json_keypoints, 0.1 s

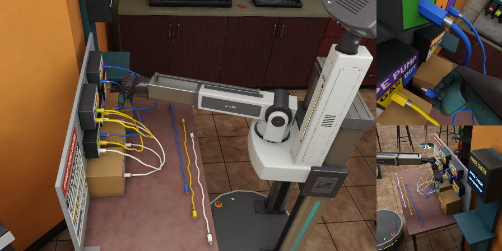R 783 -206 982, 20 17 -97, 13 -98 -14, 10, tips 16 34 122, 23 61 123, 7 58 123, -8 29 64, -17 31 56. Base. Camera 446 1151 2095, -1 -75 -66, -100 -4 6
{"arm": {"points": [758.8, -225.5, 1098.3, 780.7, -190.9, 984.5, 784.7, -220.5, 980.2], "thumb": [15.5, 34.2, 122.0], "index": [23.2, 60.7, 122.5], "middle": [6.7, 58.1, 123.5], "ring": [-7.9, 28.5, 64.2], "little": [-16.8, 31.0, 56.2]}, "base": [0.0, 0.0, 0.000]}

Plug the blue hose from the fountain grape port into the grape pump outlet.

{"arm": {"points": [765.2, -233.4, 1096.3, 787.8, -204.0, 981.8, 790.4, -223.6, 979.0], "thumb": [16.5, 51.2, 116.0], "index": [21.7, 52.0, 120.6], "middle": [5.8, 47.9, 119.0], "ring": [-8.2, 28.4, 63.3], "little": [-16.7, 31.1, 57.4]}, "base": [-0.1, 0.1, 0.000]}
